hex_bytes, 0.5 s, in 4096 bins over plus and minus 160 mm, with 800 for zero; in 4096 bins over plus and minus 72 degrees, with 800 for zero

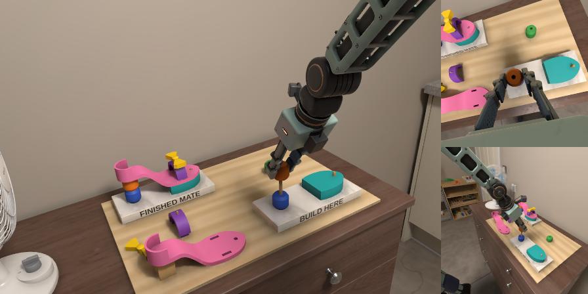R 105 418 694, -23 86 45, 89 0 46, 38. Base. Camera 1444, -4 46 89, 100 8 0

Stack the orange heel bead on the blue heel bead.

729800977800800800C7C800800800
